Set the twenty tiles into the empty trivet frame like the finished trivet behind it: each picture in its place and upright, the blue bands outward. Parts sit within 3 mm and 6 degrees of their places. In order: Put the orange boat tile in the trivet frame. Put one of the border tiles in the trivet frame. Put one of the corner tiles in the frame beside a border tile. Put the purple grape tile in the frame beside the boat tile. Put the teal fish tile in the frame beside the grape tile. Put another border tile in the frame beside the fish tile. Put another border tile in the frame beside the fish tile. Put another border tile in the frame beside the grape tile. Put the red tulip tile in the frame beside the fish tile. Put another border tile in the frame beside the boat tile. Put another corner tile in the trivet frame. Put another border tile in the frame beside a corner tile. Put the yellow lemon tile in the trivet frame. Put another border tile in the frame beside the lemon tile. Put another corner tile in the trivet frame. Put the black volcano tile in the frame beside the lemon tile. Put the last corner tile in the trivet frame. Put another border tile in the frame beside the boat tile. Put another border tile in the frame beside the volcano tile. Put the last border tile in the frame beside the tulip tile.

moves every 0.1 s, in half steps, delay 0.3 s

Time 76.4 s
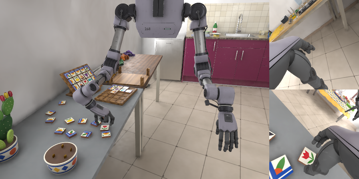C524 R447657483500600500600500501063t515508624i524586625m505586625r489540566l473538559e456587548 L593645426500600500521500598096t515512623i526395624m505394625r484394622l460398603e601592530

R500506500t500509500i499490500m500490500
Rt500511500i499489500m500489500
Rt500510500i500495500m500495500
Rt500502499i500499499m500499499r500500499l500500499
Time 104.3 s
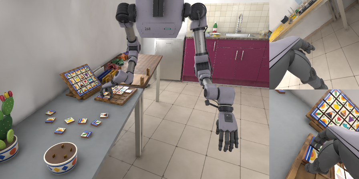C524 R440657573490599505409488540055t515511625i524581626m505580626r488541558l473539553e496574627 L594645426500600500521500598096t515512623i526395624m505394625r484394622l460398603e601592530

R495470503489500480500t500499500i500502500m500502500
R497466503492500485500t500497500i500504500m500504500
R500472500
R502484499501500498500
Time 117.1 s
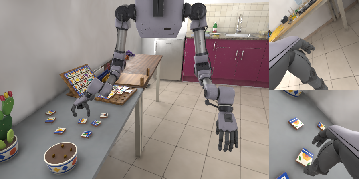C524 R410652502500600500400500503066t515506625i524587626m505587625r489540566l473538559e466594576 L593645426500600500521500598096t515512623i526395624m505394625r484394622l460398603e601592530

R500526500t500505500i500495500m500495500
R498514499t500507500i499493500m500493500
Rt500509500i499491500m500491500
R500502500t500511500i499490500m500489500
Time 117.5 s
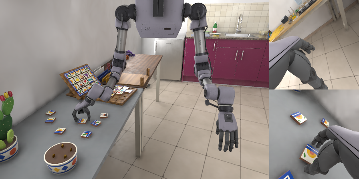C524 R410661502500600500400500503060t515509625i524585626m505583625r489540566l473538559e467594575 L594645426500600500521500598096t515512623i526395624m505394625r484394622l460398603e601592530

Rt500510500i499489500m500495500
Rt500500499i500499500m500499500
Rt501506499i500498499m500498499r500500499l500500499
R502500501t501512498i500495498m500495498r500500497l500500497
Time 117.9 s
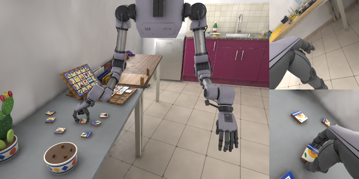C524 R409663502500600499400500503045t515516625i523576626m505575626r489540566l473538559e467594574 L593645426500600500521500598096t515512623i526395624m505394625r484394622l460398603e601592530

R502484501t501516498i499493499m500493498
R500468500502500499500r500500497
R498458499t501516497i499492499m500492498r500500497l500500498
R498454499l500500498
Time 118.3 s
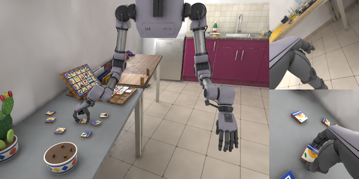C524 R410662502500600499400500503044t515516624i523575625m505575625r489540564l473538558e467594574 L594645426500600500521500598096t515512623i526395624m505394625r484394622l460398603e601592530

R500454500r500500497l500500498
R500458500r500500497l500501498
R500474500
Rt502515498r500501497l500501498
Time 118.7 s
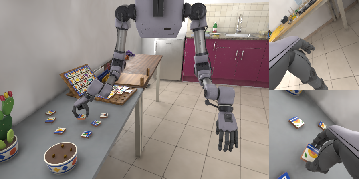C524 R410653502501600500400501503043t515517624i523575626m505575625r489540561l473538555e466594576 L593645426500600500521500598096t515512623i526395624m505394625r484394622l460398603e601592530

hold
hold
Rr500501499l500501498 B499501500
B492505503
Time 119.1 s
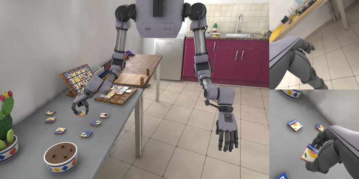C524 R410648502501600501400501503043t515517624i523575626m505575625r488541557l473539553e466593577 L594645426500600500521500598096t515512623i526395624m505394625r484394622l460398603e601592530

B480512509
B467519515
B457525519
B454527521
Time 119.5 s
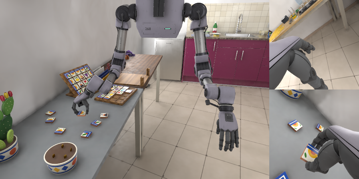C524 R411648502500600500400500502043t515516624i523575626m505575625r488542556l472540551e467593578 L596645428500600500521500598096t515512623i526395624m505394625r484394622l460398603e603592531

B457526520
B464522517
B475515511
B490506505
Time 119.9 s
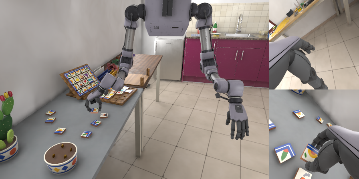C524 R431649512501600501400501496043t515516624i523575626m505575625r488542556l472540551e480593589 L619646448500600500515500599096t515512623i526395624m505394625r484394622l460398603e618592550

hold
hold
hold
hold
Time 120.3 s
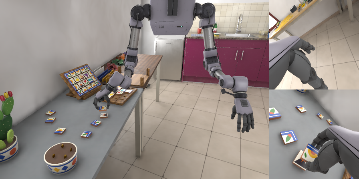C524 R440649517501600501400501493043t515516624i523575626m505575625r488542556l472540551e488593597 L630646459500600500512500599096t515512623i526395624m505394625r484394622l460398603e628592563

hold
hold
hold
hold
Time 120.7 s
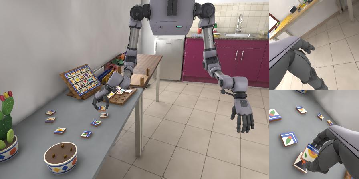C524 R439649516501600501400501494043t515516624i523575626m505575625r488542556l472540551e488593596 L629645458500600500512500599096t515512623i526395624m505394625r484394622l460398603e627592562

R506498524500486500500
R513496553499470502500
R521496592499450502500
R527496616500434500500
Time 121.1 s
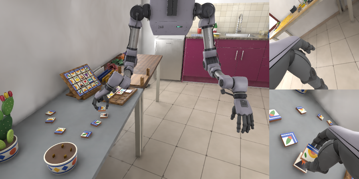C524 R440648516501600500400501492043t515516624i523575626m505575625r488542556l472540551e488593596 L629645458500600500512500599096t515512623i526395624m505394625r484394622l460398603e628592562

R529496626498428499500
R530498628498426499500t500515497r500501500
R532504625501426498500
R530510620501428498500
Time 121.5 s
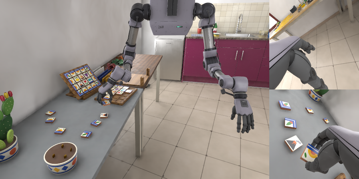C524 R444648537499600501412500453043t515516624i523575626m505575625r488542556l472540551e485588623 L629645458500600500512500599096t515512623i526395624m505394625r484394622l460398603e628592562

R526516597499444497500
R517518565499464497500
R511512532499480497500
hold
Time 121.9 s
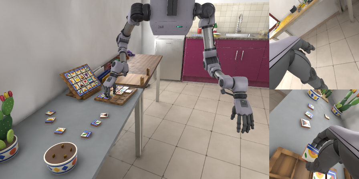C524 R451649564499600501448500415043t514516624i523575626m505575625r488543556l472540551e472563653 L629645458500600500512500599096t515512623i526395624m505394625r484394622l460398603e628592562

hold
hold
hold
hold
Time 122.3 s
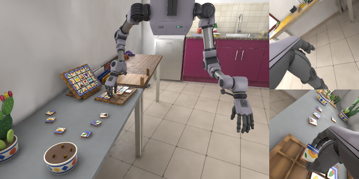C524 R453651570500600500459500409043t514516624i523575626m505575625r488543556l472540551e468555657 L629645458500600500512500599096t515512623i526395624m505394625r484394622l460398603e628592562

R498500499t502515498
hold
R498500499
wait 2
R501518498502498501500t501512499i500494499m500494499
R501532498t500504500i500498500m500498500
R501530496t500499500i500501500m500501500
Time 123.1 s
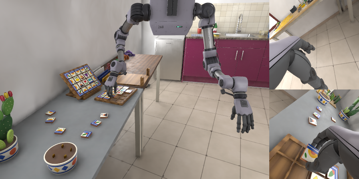C524 R453651570500600500459500409043t515516624i523575626m505575625r488543556l472540551e468555657 L629645458500600500512500599096t515512623i526395624m505394625r484394622l460398603e628592562

R500518500t500501500i500501500m500500499
R498510499t500500499
Rm500501500
R500502500t500498500i500502500m500503500
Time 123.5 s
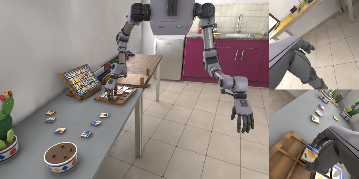C524 R453656569500600500460500409046t514515624i523576626m505576626r488543556l472540551e472560656 L630645458500600500512500599096t515512623i526395624m505394625r484394622l460398603e628592562

Rt500494500i501507500m500508500r500499502l500499502
Rt501494500m500507500r500499505l500499504
Rt501497500i501506500r500497507l501498506
R500498500t501500500m500501500r500498506l500498505
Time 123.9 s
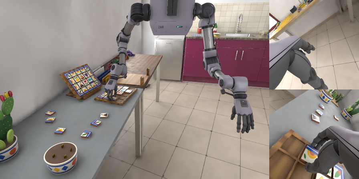C524 R453657569500600500460500409048t514514624i523577626m505578625r488543556l472540551e473561655 L629645458500600500512500599096t515512623i526395624m505394625r484394622l460398603e628592562

R500484500499500502500i500500499r500499505l500499504
R501468498t500499500i500501500m500501500l500500503
R496462490t500497500i500504500m500504500r500500502
R492466471498498499500
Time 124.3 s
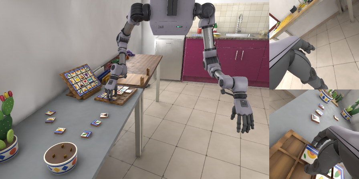C524 R453657569500600500460500409059t515510624i524584626m505583625r489540563l473537557e473561655 L629645458500600500512500599096t515512623i526395624m505394625r484394622l460398603e628592562

R483470439498496499500
R474478410500496500500
R467486383500494500500
R463494371500494500500
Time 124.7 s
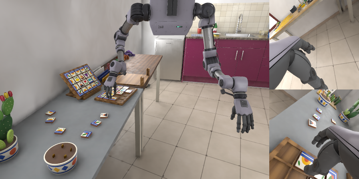C524 R451649565500600500460499408064t515507624i524587626m505587625r489540566l473538559e467557656 L629645458500600500512500599096t515512623i526395624m505394625r484394622l460398603e628592562

R463498371502494501500
R465498367502494501500
R463498367499494502500
R462498369499494502500
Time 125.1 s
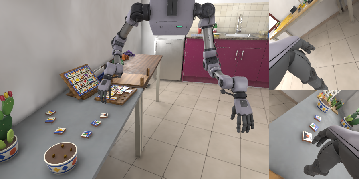C524 R444647540500600500464500407065t515507624i524587625m505587625r489540566l473538559e462568641 L629645458500600500512500599096t515512623i526395624m505394625r484394622l460398603e627592562

R462498369499494502500
R462498369499494502500
R463502371500494500500
R463506371500494500500
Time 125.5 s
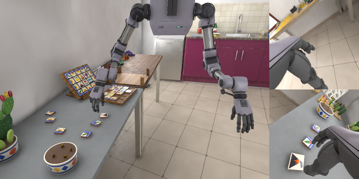C524 R436647511500600500469500405065t515507624i524587625m505587625r489540566l473538559e463582615 L629645458500600500512500599096t515512623i526395624m505394625r484394622l460398603e627592562

R466512381499496502500
R470518398499496504500
R478520425499496502500
R486518454
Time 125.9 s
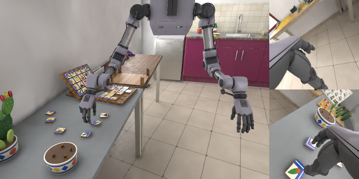C524 R428648482501600500473501404065t515507624i524587625m505587625r489540566l473538559e466586582 L629645458500600500512500599096t515512623i526395624m505394625r484394622l460398603e627592562

R492512482
hold
hold
hold
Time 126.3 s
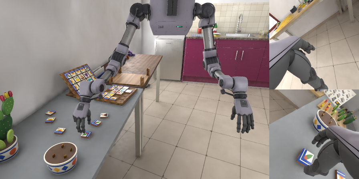C524 R424652468500600500476501403065t515507624i524587625m505587625r489540566l473538559e468579559 L629645457500600500512500599096t515512623i526395624m505394625r484394622l460398603e627592562

R498532499497500501500t500502500i500499500m500498500
R498560499t500504500i500495500m500495500
R500550500
R500528500t500505500i499495500m500495500
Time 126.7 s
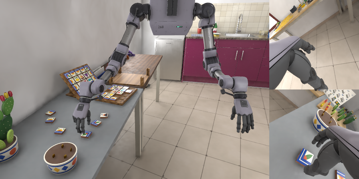C524 R423653468500600500476500403065t515507624i524587625m505587625r489540566l473538559e468579557 L629645458500600500512500599096t515512623i526395624m505394625r484394622l460398603e628592562

R497514501t500507500i499493500m500494500
R499508502t500509500i499491500m500491500
R500502500t500511500i499489500m500489500
Rt500501500i500500499m500501500
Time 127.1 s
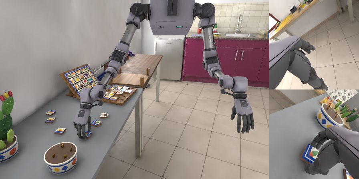C524 R423662468500600499476499403055t515512624i524582625m505582625r489540566l473538559e469575550 L629645458500600500512500599096t515512623i526395624m505394625r484394622l460398603e628592562

Rt500506499i500500499m500500499r500500499l500500499
Rt501512498i500497499m500498498r500500497l500500497
R500498500t501513498i500494499m500495498
R500484500501500498500t501513498i499491499m500492498r500500497
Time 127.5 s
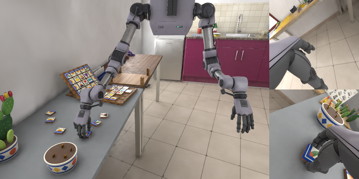C524 R423663468499600499476499403046t515516624i523576625m505576626r489540566l473538559e469574548 L629645458500600500512500599096t515512623i526395624m505394625r484394622l460398603e628592562

R500470500t501513498m500492499r500500497l500500498
R500464504502504501500l500500498
R506462513500508500500r500500497l500500498
R513456527501514498500t501514498r500501497l500501498
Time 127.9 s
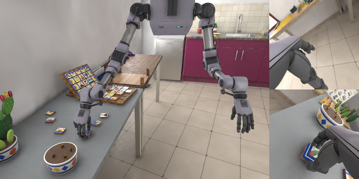C524 R423660468500600500476500403043t515518624i523576625m505576624r489540562l473538556e469575550 L629645458500600500512500599096t515512623i526395624m505394625r484394622l460398603e628592562

R520450547500524500500
R532462575500538500500r500501498l500501498
R544480600500550500500
R551494611500558500500r500501498l500501498
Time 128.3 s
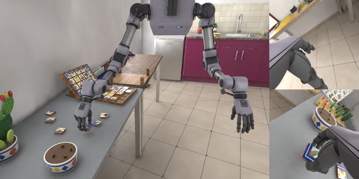C524 R425651472500600500467500405043t515518624i523576625m505576625r488541559l473538554e469581562 L629645458500600500512500599096t515512623i526395624m505394625r484394622l460398603e628592562

R552500613501560498500
R551502615501560498500
R551502615500560500500
R553504616500562500500
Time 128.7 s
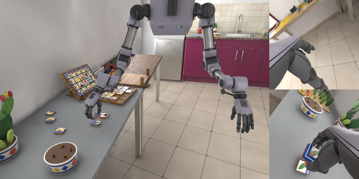C524 R434647494500600500434500425043t515517624i523576625m505576625r488542557l472539552e475590587 L629645458500600500512500599096t515512623i526395624m505394625r484394622l460398603e628592562

R552504613503560499500
R552504613503560499500
R551504615502560501500
R551508615503560499500
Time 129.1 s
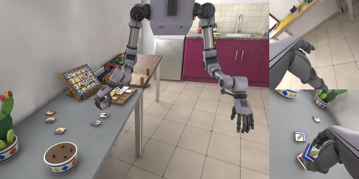C524 R446647519500600499407500462043t515517624i523576625m505576625r488542556l472540551e488592606 L629645458500600500512500599096t515512623i526395624m505394625r484394622l460398603e628592562

R553510616503560499500
R548512605503556499500
R542516590503548499500
R532518571503536499500
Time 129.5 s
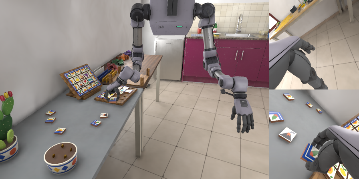C524 R457647544500600499400500507043t515517624i523576625m505576625r488542556l472540551e503591620 L629645458500600500512500599096t515512623i526395624m505394625r484394622l460398603e628592562

R521516545500524500500
R513510522
R504504506
R500502500503500499500
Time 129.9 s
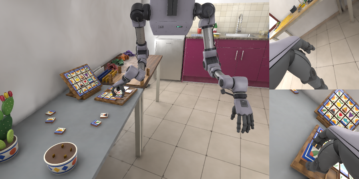C524 R465650562500600500408500538043t515517624i523576625m505576625r488542556l472540551e513587628 L629645458500600500512500599096t515512623i526395624m505394625r484394622l460398603e628592562

hold
hold
R503514499504500510500t501511499i500495500m500495499r500501500
R503528497509498521500t500504500i500498500m500498500
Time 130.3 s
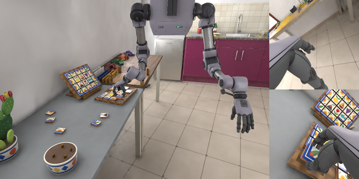C524 R466651564500600500409500541043t515517624i523576625m505576625r488542556l472540551e514586629 L629645458500600500512500599096t515512623i526395624m505394625r484394622l460398603e628592562

R504526495506498517500t500499500i500501500m500501500r500499500
R501518498t500500499i500500499m500499500r500499500
R499510502m500500499
R500504500t500501500i500501500m500501500
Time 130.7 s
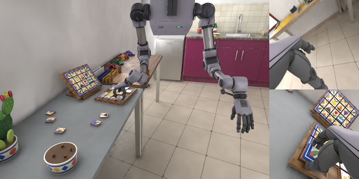C524 R466655564491599504409490540045t515517624i523576625m505576625r488543556l472540551e517587627 L629645458500600500512500599096t515512623i526395624m505394625r484394622l460398603e627592562

Rt500498501i500503501m500503500
R500500500t500494500i501507500m500507500r500500502l500499502
Rt500494500i500505500m500506500r500499505l500499504
Rt500496500m500504500r500500506l501498505
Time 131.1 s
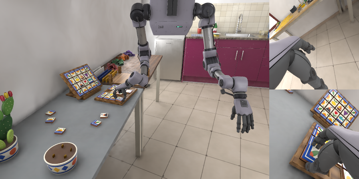C524 R466656564489599504409488540047t515515624i523577625m505577625r488542556l472540551e517587625 L629645458500600500512500599096t515512623i526395624m505394625r484394622l460398603e628592562

R500498500501500498500r500499506l500499505
R497484501496500488500r500499505l500499504
R494468498491500479500t500499500i500501500m500501500r500499504l500500503
R488462487493496484500t500497500i500504500m500504500
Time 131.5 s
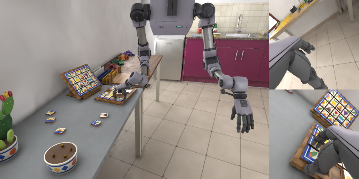C524 R466656564489599504409488540058t515510624i524583625m505583625r488541561l473538555e517587626 L629645458500600500512500599096t515512623i526395624m505394625r484394622l460398603e628592562

R482464465499490493500
R466474428499480497500
R448486399500474500500
R441496388500470500500
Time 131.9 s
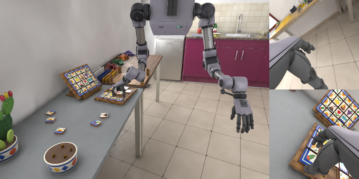C524 R464650562500600500408500539062t514508624i524585625m505586625r489540566l473538559e514587628 L629646458500600500512500599096t515512623i526395624m505394625r484394622l460398603e628592562

R444502387500470500500
R444510387499470502500
R445516394499470502500
R457522418500476500500
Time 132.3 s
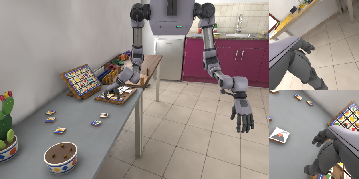C524 R453648540501600500402501519065t514507624i524587625m505587625r489540566l473538559e502592616 L629645458500600500512500599096t515512623i526395624m505394625r484394622l460398603e628592562

R473522448498486499500
R488516476497492501500
R497506492
hold
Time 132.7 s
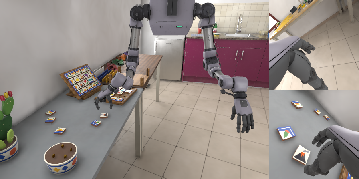C524 R443651519501600501400501500065t515507624i524587625m505587625r489540566l473538559e492594598 L629645457500600500512500599096t515512623i526395624m505394625r484394622l460398603e628592562

hold
R502528501t500502500i500498500m500498500
R502554501t501503500m500499500
R502546501t501508500i500496500m500497500r500500499l500500499
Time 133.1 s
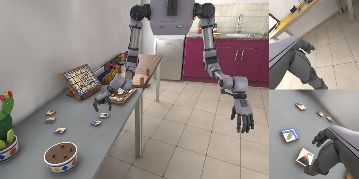C524 R442653517500600500400500497065t515507624i524587625m505587625r489540566l473538559e491594596 L629645458500600500512500599096t515512623i526395624m505394625r484394622l460398603e628592562

R502528501t500503500r500500501l500500501
R500514500t500504500i499494500m500494500r500500501
Rt500505500i499492500m500492500r500500501l500500501
R500502500t500509500i499490500m500490500
